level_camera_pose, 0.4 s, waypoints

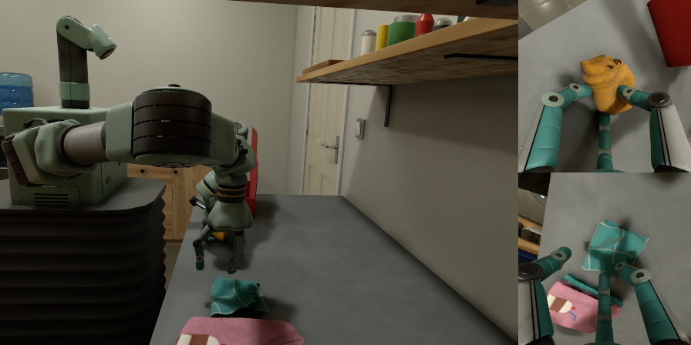R -50 352 708, 0 100 0, 100 0 2, 38, tips 0 -61 146, 9 5 146, -9 5 147. L -104 417 1043, 2 79 62, 3 -62 78, 43, tips 0 29 147, 25 -15 147, -26 -15 147. Base. Camera 443, 1 20 98, 100 -4 0
R487588427500600500600500502038t500500500i500500500m500500500 L474604511502579562503438578043t500500500i500500500m500500500 B500500500

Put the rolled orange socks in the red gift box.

Ri500500501 L474605512502579561503439579026t500491500i492504500m507504500
